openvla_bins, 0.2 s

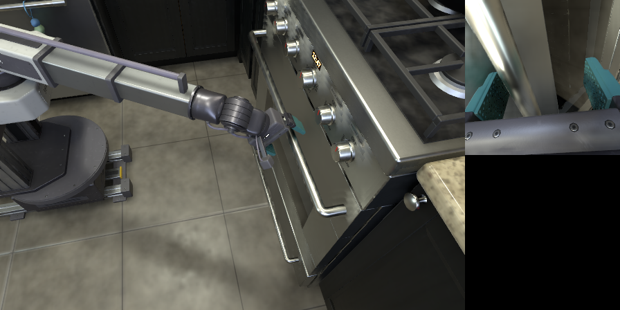R 140 -45 835, 71 27 65, -67 53 52, 94. Base. Camera 1304, 0 -57 -82

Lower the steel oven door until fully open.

131 131 132 126 120 134 255 128 128 128
